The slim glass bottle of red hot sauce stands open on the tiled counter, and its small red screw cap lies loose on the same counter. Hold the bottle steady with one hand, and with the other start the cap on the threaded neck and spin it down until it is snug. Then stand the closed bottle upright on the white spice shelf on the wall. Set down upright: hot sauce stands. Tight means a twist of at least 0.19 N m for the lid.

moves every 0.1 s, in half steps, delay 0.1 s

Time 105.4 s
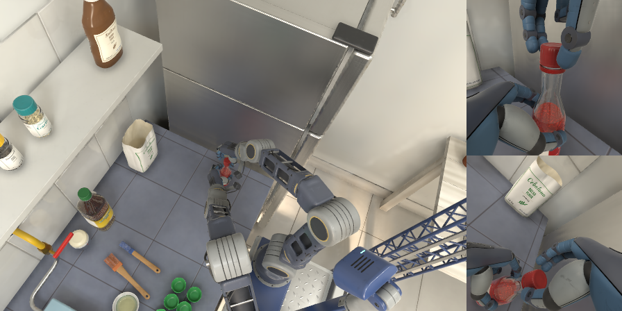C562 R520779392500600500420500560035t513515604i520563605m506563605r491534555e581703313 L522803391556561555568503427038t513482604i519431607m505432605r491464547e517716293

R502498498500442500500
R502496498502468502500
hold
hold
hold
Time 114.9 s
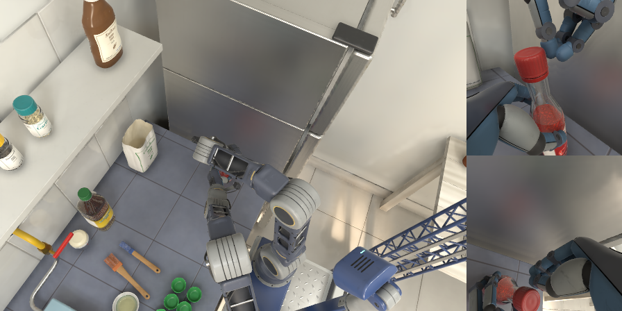C562 R521778393500600500582500557000t513535604i520542605m505541605r491535551e558704324 L522803392556561556568504427037t513482604i520432607m506432605r491464547e517716293

R506466504 L502506500
R504478502
hold
R502498498
hold
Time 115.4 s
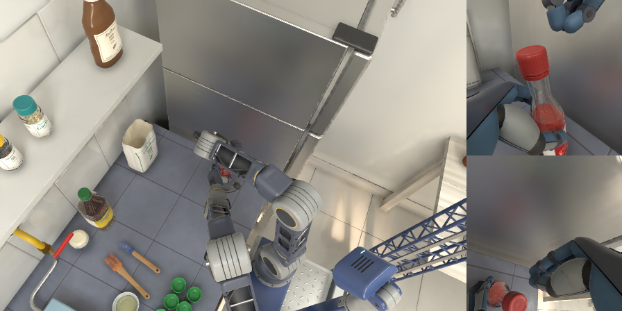C562 R522773394500600500582500557000t513535604i520542605m505541605r491535551e559703323 L522803392556561556568504427037t514482604i520432607m506432605r491464547e517716293

R502498498500498500500
R504498500500486500500t500497500i501505501m500505501r500500501
R506498502500472500500t500486501i503516502m501516501r500499503 L504504500
R506498504500466500500t500478501i502524501m501523501r500499504 L508504504
R506498504500466500500t500480500i500521500m500521500r500499504 L510506506
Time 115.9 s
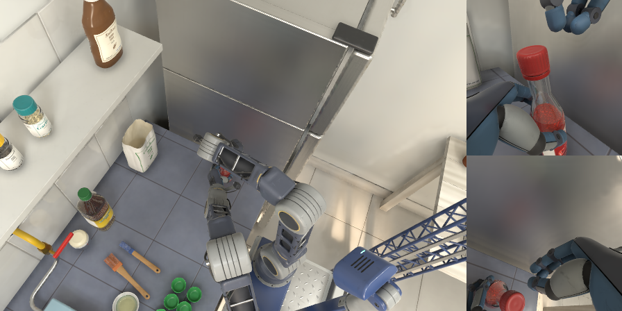C562 R523773395500600500571500571018t513524605i522555607m506555606r491534553e562703320 L522803392556561556568504427037t514482604i520432607m506432605r491464547e518716293

R504498502500466500500i498513498 L508506506
R506500502500466500500i498505499 L508506506
R506500502500466500500 L510506506e513504513
R506498504500466500500 L510506506e517504513
R506498504502466500500 L508506506
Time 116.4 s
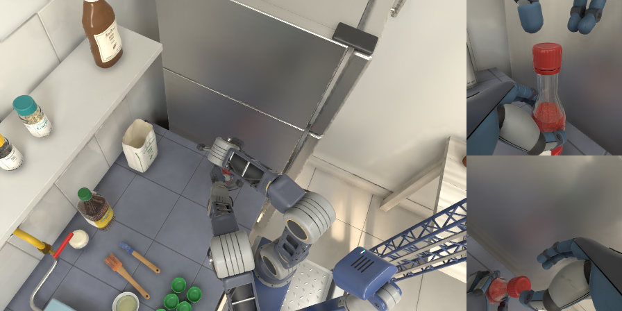C562 R524773396500600500547500588043t512512604i520568606m506568606r491534556e566702315 L524803394556561556568504427038t514482604i520432607m506432605r491464547e519717295

R506498502500466500500 L508508506
R506498502500466502500 L506508504
R506498504500468502500 L504506502
R502498502500480500500
hold
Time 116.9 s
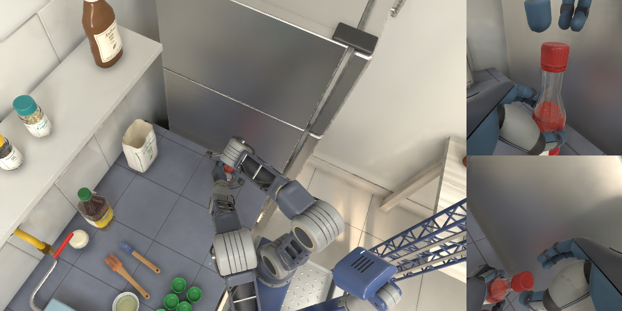C562 R525773397500600500519500598043t512511604i520568606m506568606r491534556e570702310 L525803396556561556568504427038t514482604i520431607m506432605r491464547e521717296

hold
R502498498
R502500498t500501500i500499500m500499500
R502508498t501509499i500496499m499495499r500500499
R502516498t500503500i500496500m500496500r500501500
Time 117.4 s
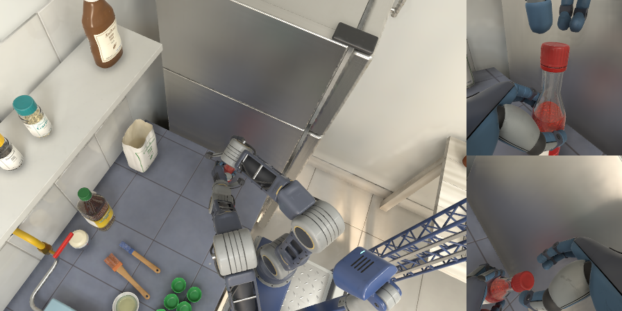C562 R525773397500600500518500598043t512512604i520567606m506567606r491534556e570702309 L525803396556561556568504427038t514482604i520431607m506432605r491464547e521717296

R502520498t501511499i500494500m500494499r500500499
R500520498t500498500i500499500m500499500r500500501
R500518498m500501500
R502512500
R502504500
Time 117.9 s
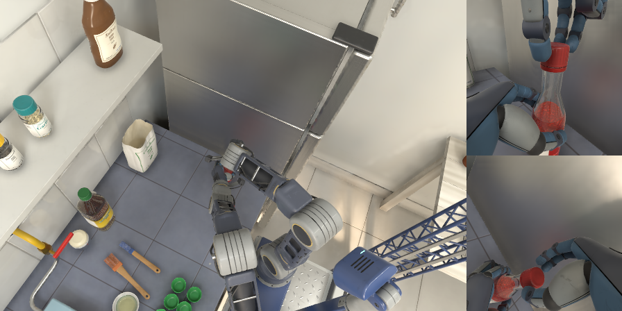C562 R525779397500600500518500598034t513516604i520563605m505563605r492534556e569702311 L525803396556561556568504427038t514482604i520431607m506432605r491464547e521717296

Rr500500499
hold
hold
Rt500505500i500496500m500495500
hold
Ri500496500m500495500 Lt499476493i499502500m499521494
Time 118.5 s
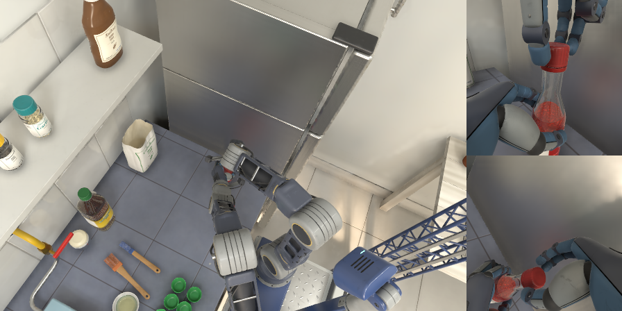C562 R525779397500600500518500598032t513516604i520562605m505562605r492534555e569702311 L525803396556561556568504427038t514482604i520431607m506432605r491464547e521717296

R502498498500502500500t500503500i500496500m500495500
Rt500503500i500496500m500495500
Ri500496500m500495500
R502498500500502500500t500498500i500496500m500499500
R502498500500504500500t499500500i500501500m500499499
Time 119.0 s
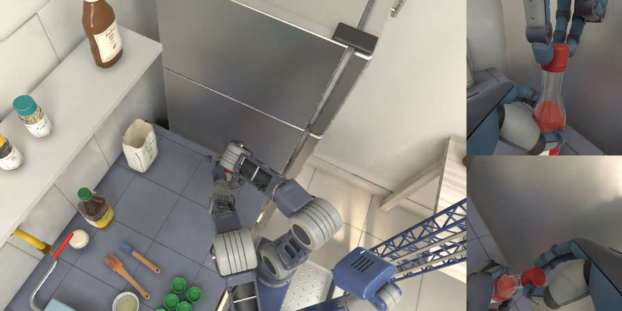C562 R525779397500600500519500598024t513520604i520556605m505556606r492534555e569702311 L525803396556561556568504427038t514482604i520432607m506432605r491464547e521717297

R502498498502516500500t501512498i500496499m500494498r500500499
R502498498502530500500t502522494i499491497m499489496r500500497
R502500498500540502500t503525492i498488497m499487495
R502500498500546502500i498489496m499487494
R502498498500548500500t504525491i498488496m500486494r500500498
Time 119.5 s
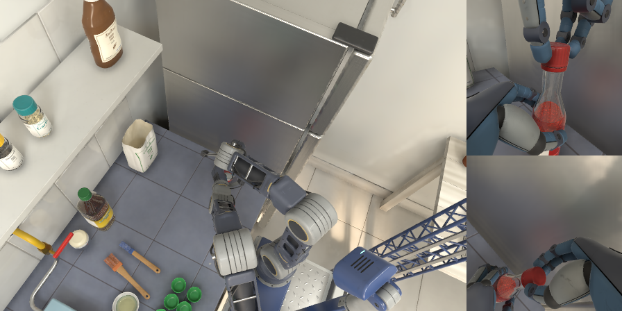C562 R525779397500600500542500591020t511522604i520554605m505555605r492534553e567702314 L525803396556561556568504427038t514482604i520431607m506432605r491464547e521717297

R502498498500548500500t505528489i498486495m500484493r500500498
R502500498500548500500t507528489i498487496r500500498
R502500498500544500500r500500498
R502498498498528500500t510528489r500501498
Lt497476493
